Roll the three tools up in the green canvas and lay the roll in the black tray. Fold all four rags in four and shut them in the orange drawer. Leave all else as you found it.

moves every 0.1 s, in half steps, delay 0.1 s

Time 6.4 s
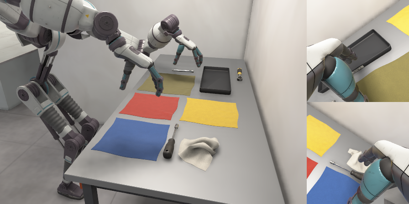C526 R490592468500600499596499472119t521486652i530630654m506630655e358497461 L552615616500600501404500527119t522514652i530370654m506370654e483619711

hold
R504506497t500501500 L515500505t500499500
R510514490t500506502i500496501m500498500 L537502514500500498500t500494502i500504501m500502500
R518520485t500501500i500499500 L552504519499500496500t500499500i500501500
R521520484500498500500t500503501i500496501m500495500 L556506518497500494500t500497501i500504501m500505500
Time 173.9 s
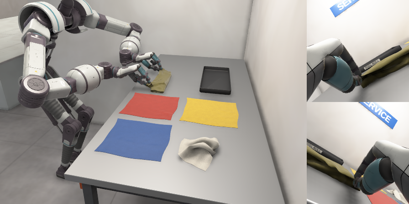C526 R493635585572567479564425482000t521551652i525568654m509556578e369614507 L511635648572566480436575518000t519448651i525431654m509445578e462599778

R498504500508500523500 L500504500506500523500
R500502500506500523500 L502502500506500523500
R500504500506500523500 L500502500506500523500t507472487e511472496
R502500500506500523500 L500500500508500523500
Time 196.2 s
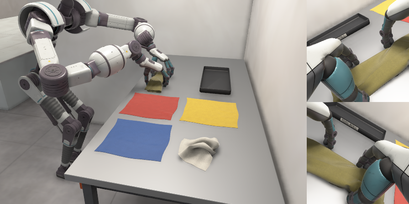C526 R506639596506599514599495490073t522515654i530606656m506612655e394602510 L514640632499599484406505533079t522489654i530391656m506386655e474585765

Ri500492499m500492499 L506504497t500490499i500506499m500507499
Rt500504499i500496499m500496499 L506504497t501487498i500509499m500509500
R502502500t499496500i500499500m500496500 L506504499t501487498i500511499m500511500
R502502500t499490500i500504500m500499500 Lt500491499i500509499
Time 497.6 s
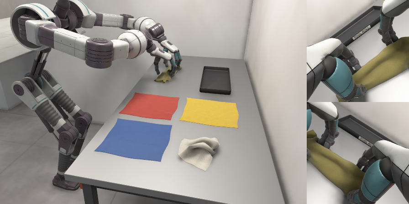C526 R521633629507599512599494488062t521517653i530600655m505599654e443574520 L532634665502600492409505542037t521471653i530413654m506413654e447580779

R507500525510498498500t500499500i500501500m500501500 L500496500
R507500525510498498500t500495500i500504500m500504500 L500494500
R506502519508498497500t500493500i500506500m500507500 L500492500
R502502510506498497500t500490500i500509500m501510500 L500492498
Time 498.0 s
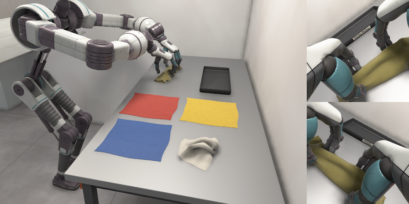C526 R522633634508598518599494489069t521514653i530603655m505602654e443576521 L532633665502600492409505542037t521471653i530413654m506413654e447580779

R501504504t500492500i500508500m501508500 L500492498
R500508502m500505500 L500492498
R500512502 L500492498
R500516502 L500492500
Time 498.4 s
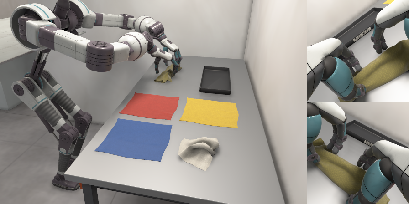C526 R523634635509597521599493490088t521504653i530613655m506613654e443578521 L532631665502600492409505542037t521471653i530413654m506413654e447580779

R500518502 L500490500
R500522500 L500490498
R500522500e500506502 L500490498
R500514500 L500494498
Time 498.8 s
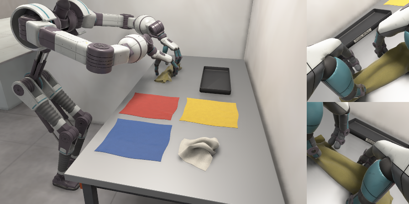C526 R523638636509597521599493490090t521503653i530613655m506613654e443580521 L532629665502600492409505542037t521471653i530413654m506413654e448579779

L500496500
hold
hold
Rt500502500i500498500m500498500
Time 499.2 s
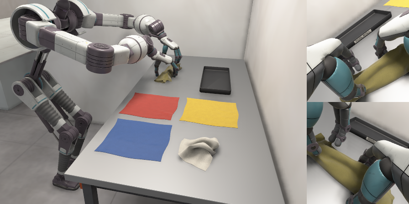C526 R523639636508597521599494490090t521503653i530614655m506613654e443580522 L532628664502600492409505542037t521471653i530413654m506413654e448579779

R500506500m500499500
Rt501509500i500494500m500497500
R502506500t501516501i500490501m500495500
Rm500495500
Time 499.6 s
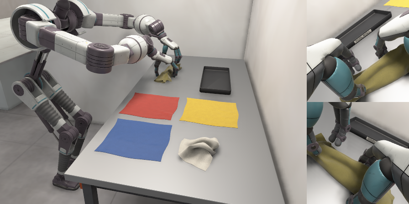C526 R522639636508597521599494490085t521506653i530610655m506611654e443580522 L532628664502600492409505542037t521471653i530413654m506413654e448579779

Rt501519499i500488500m500493500
Rt499497499i500501499m500499500
R502506500t499498499i500499499m500498500
Rt499505500i500494500m500495500
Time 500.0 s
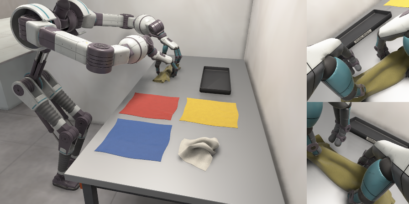C526 R523639636508597521599494490067t523517653i530604655m506606654e443580522 L532628664502600492409505542037t521471653i530413654m506413654e448579779

Rt499509500i500492500m500494500
Rt499508500
R502506498t499502500i500498500m500499500
Rt499496500i500501500m500502500
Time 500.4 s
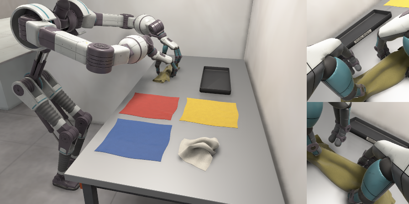C526 R523639636508597521599494490061t523518653i530601655m506600654e443580522 L532628664502600492409505542037t521471653i530413654m506413654e448579779

Rt499495500i500502500m500503500
R502506500t498494500i500503500
Rt498494500i500502500
Rt497494500
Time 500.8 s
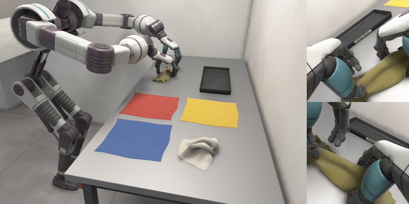C526 R523639636508597521599494490066t523516653i530603655m506603654e443580522 L532628664502600492409505542037t521471653i530413654m506413654e448579779

hold
Rt498499500
Rt499506500i500497500m500498500
R500506498t500512499i500493500m500496500
Rt500518498i500489499m500494499
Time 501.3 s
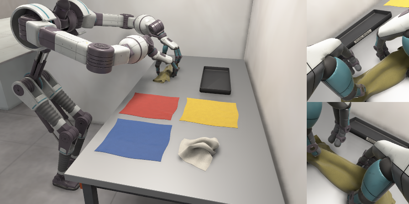C526 R523639636508597521599494490067t522515653i530603655m506602654e443580522 L532628664502600492409505542037t521471653i530413654m506413654e448579779

Rt501523496i500486498m500492498
Rt500519497m500494499
Rt500513498i500489499
Rt500515498i499488499m500495500
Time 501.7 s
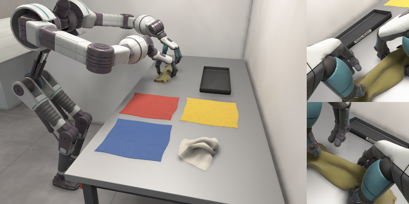C526 R523639636508597521599493490055t522522653i530599654m506597653e443580522 L532628664502600492409505542037t521471653i530413654m506413654e448579779

hold
Rt501521496i499484498m500493499
R502506500t501523496i500483498
Rt501524496m500493499
hold
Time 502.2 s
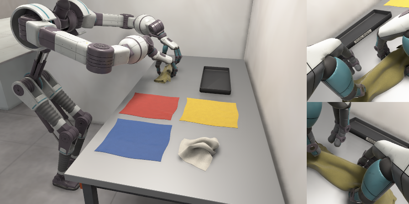C526 R523639636509597521599493490055t522522653i530598654m506596654e443580522 L532628664502600492409505542037t521471653i530413654m506413654e448579779

Ri500483498m500492499
Rt501525495
hold
hold
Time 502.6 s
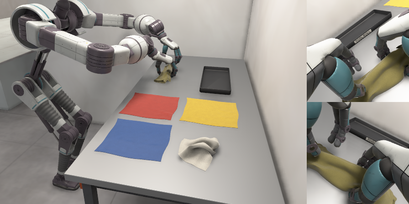C526 R523639636509597521599493490055t522521653i530597655m505595654e443580522 L532628664502600492409505542037t521471653i530413654m506413654e448579779

hold
hold
Ri499483497
hold
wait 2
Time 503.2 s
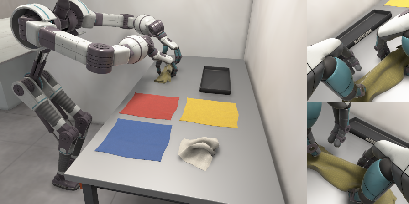C526 R524639636509597521599493490054t522522653i530597654m505595654e443580522 L532628664502600492409505542037t521471653i530413654m506413654e448579779

R500506498
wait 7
L500502502t500501500i500499500m500499500
Lt500502500i500498500m500498500
L500504502t500505500i500494500m500494500
L498504500t500502500i500498500m500498500
L498506502t500504500i500496500m500496500
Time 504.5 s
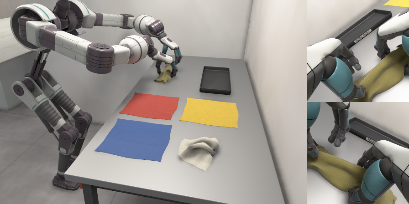C526 R524639636509597521599493490054t522522653i530597654m505595654e443580522 L532629665502600492409505542044t521474653i530409654m506409654e448579779

L500506502t500502500i500499500m500499500
L500508502t500505500i500495500m500495500
L500508500t500502500i500499500m500499500
L500508502t500504500i500496500m500496500
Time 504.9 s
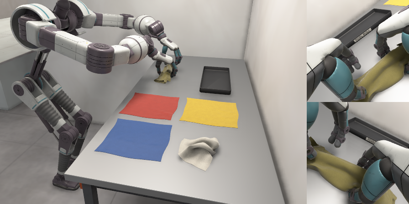C526 R523639636509597521599493490054t522522653i530597654m505595654e443580522 L531630665502600492409505542051t521478653i530406654m506406654e447579779

L500510502t501502500i500499500m500499500
R500504500 L500510502t501505500i500495500m500495500
L500510500t500501500i500499500m500499500
L500510500t500504500i500496500m500496500
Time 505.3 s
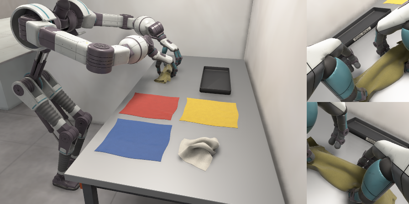C526 R523639636509597521599493490054t522522653i530597654m505595654e443580522 L531632665502600492409505542059t522481653i530403654m505402654e447580780

L500510500t500506500i500494500m500494500
L500512500t500510500i500490500m500491500
L500514500t500501500i499500500m501500500
L500520500t500501500i499500500m500499500
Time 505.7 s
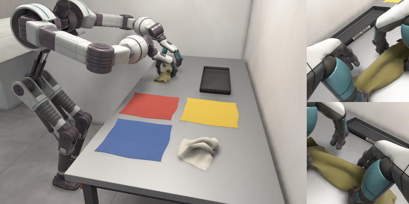C526 R524639636509597521599493490054t522522653i530597654m505595654e443580522 L531634665502600492409505542073t521489653i530395654m505395654e447581780

L502522500t500503500i500497500m500497500
L500522500t500507500i500492500m500492500
L500518500t500501500i500499500m500499500e500500500
L500514500t500501500i500499500m500499500e500498500
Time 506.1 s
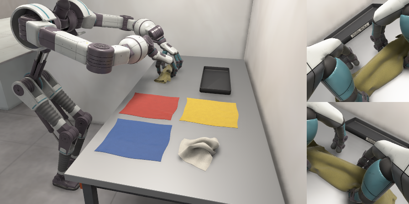C526 R524639636509597521599493490054t522522653i530597654m505595654e443580522 L531638665502600492409505542080t521492653i530391655m506391654e446582779

L502510500t500503500i500497500m500497500
hold
hold
Lt500502500
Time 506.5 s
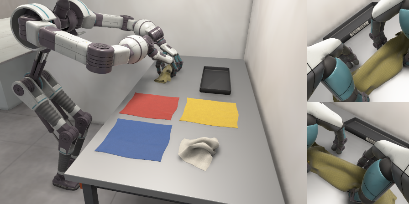C526 R523639636509597521599493490054t522522653i530597654m505595654e443580522 L531640665502600492409505542085t521494653i530389655m506389654e446582779

Lt500498500i500501500m500501500
Lt500494500i500503500m500502500
Lt501488500i500507500m500504500
Lt501480499i500512500m500507499
Lt501477498i500515499m500509499
R500504500 Lt500504500i500498500m500501500
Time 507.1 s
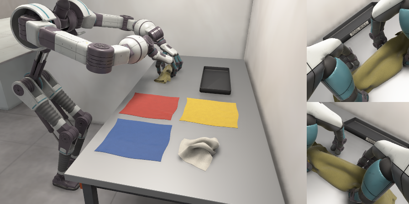C526 R524639636509597521599493490054t522522653i529597654m505595654e443580522 L531640666502600492409505542071t521487653i530396655m506393654e446582779

Rt500525495 Lt501511500i500492500
Lt501514500
Lt500506500i500499500m500501501
Lt500501500i500502500
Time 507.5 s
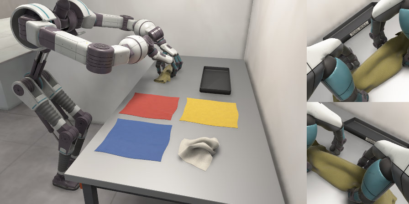C526 R524639636509597521599493489053t523522653i529597654m505594654e443580522 L531640665502600492409505542075t522490653i530395654m506394654e446582779

Lt500494500i500504500m500503500
Lt500495500i500502500m500501500
Lt500488500i500506500m500503499
Lt501481499i500512499m500506499
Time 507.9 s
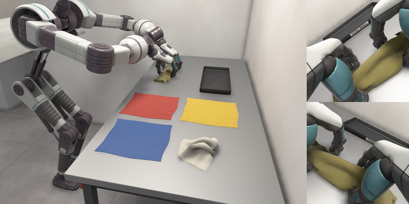C526 R524639636509597521599493490053t523522653i529597654m505594654e443580522 L531640665502600492409505542071t522488653i530397654m506397654e446582779

Lt501478498i500514499m500508499
Lt500502500i500496500m500499500
Lt500506500i500492501m500496501
Lt501505500i500495501m500498501
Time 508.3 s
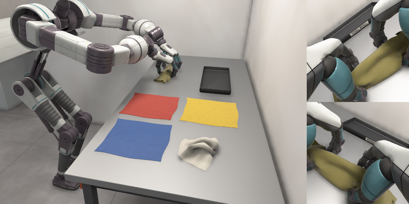C526 R524639635509597521599493489053t524522653i529597654m505594654e443580522 L531640666502600492409505542056t521480653i530405654m506403654e446582779

Li501500500
Lt500496500i500503500m500501500
Lt500491500i500505500m500501500
Lt501485499i500508499m500503499
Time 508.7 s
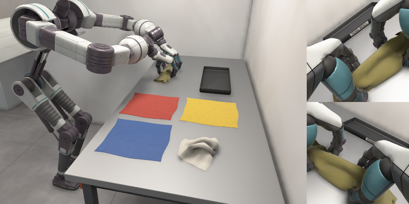C526 R524639635509597521599493490053t524522653i529597654m505594654e443580522 L531640665502600492409505542063t521484653i530401655m506400654e446582779

Lt501478497i500512498m500506499
Lt502478497i500512498m500507499
Lt502483498i500509499
Rt499525495m501493498 Lt501488498i500507499m500502500
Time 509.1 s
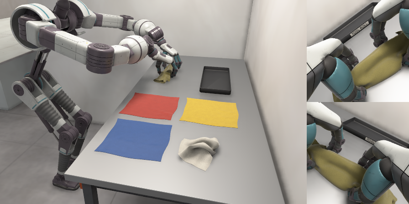C526 R524639635509597521599493489053t524523653i529597654m505594654e443580522 L531639666502600492409505542052t521477653i530405654m506406654e446582779

R498502502 Lt501491499i500506500
Lt501493499i500505500
Lt501495499i500503500m500500501
Ri501482498 Lt501496500
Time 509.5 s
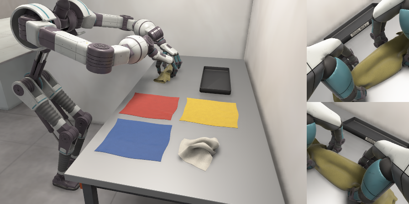C526 R524639635509597521599493489052t524523653i529597654m506594654e443580522 L531639665503600492409506542052t521478653i530405654m506406654e446582780

R498502502 L498504498i500502500
R496502503 L496502501t501496500
R494502503m500492498 L494500501
R492500503 L494500501t501496500m500499500
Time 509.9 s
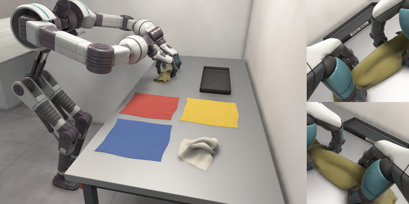C526 R523639636509597521599493489052t524523653i529597654m506594654e443580522 L531640666502600492409505542054t521480653i530405655m506405655e446582780

R491500504 L492500501t501497500i500502500
R489500504 L492500501
R489500504 L490500502
R487502504 L488500502
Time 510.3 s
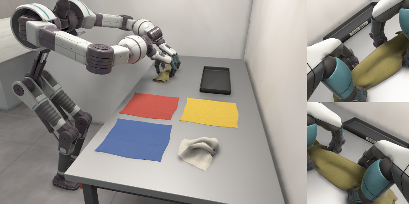C526 R522639636509597521599493489052t524523653i529597654m506594654e443581521 L529640666502600492409505542055t521480654i530405655m506404655e445582780

R487502504 L489500504i500501500
R485500505 L487500504
R483502505 L485500505
R481502506 L483500505
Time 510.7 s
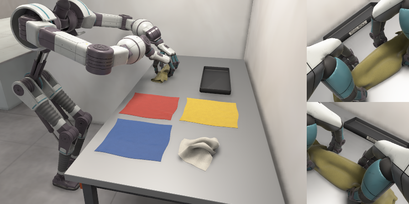C526 R519639637509597521599493489052t524523653i529597654m506594654e442581521 L526640667502600492409505542055t521480654i530405655m506404655e444581782

R481500506 L483500505
R479502506e500494498 L481500506
R477502506 L479500506
R475502507 L477500506
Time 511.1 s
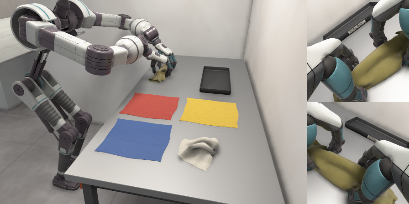C526 R515639638509597521599493489052t524523653i529597654m506594654e442582521 L522640668502600492409505542055t521480654i530405655m506404655e441581784

R475502507 L475500507
R475500507 L475500507
R473502509 L475500507
R471502509 L473500509
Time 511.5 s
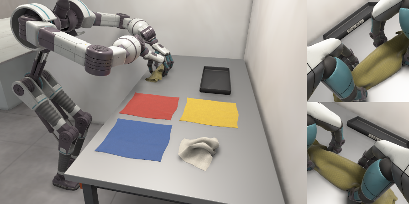C526 R510639639509597521599493489052t524523653i529597654m506594654e442582520 L517640669502600492409505542055t521480654i530405655m506404655e438580786

R469500510e503496504 L471500509
R469502510 L469500508
R467502510 L467500510
R465502510t500525495 L465500510
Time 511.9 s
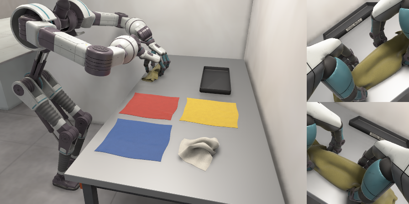C526 R504639641509597521599493489052t524523653i529597654m506594654e442582520 L511640671502600492409505542055t521480654i530405655m506404655e434578789

R465502510 L465500510
R463500511e503500504 L463500511
R463500511e503498504 L463500511
R461500511e503500506 L461500511
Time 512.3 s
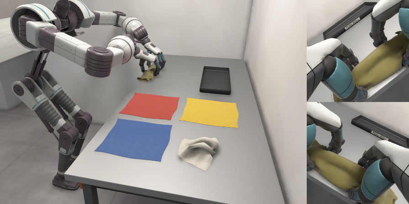C526 R496639643509597521599493490052t524523653i529597655m506594654e442584521 L503640673502600492409506542055t522480654i530405655m506404655e430576792

R469502508 L469500510
R483502505 L483502505
hold
hold
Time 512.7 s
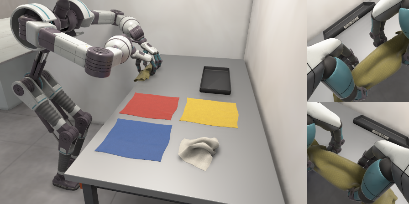C526 R491639645509597521599493489052t524523653i529597655m506594654e442585521 L498640675503600492409506542055t522480654i530405655m506404655e425574795

L502500500
hold
Ri500482497
hold
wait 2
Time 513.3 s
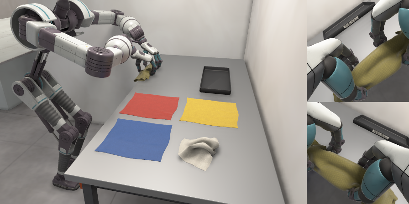C526 R491639645509597521599493490052t524523653i529596654m505594654e442584521 L498640675502600492409505542055t522480654i530405655m506404655e426574795

hold
R498504500497500496500 L500502500499500494500
R498506500496500491500t499521496i501485498m500493498 L498506500498500490500
R496508501496500489500t498510498i501491499m500497499 L494508503496500489500t500498500i500501500
R496512499496498487500t498501500i501497500m500501500 L494508501496500489500t499500500i499500500m500499500
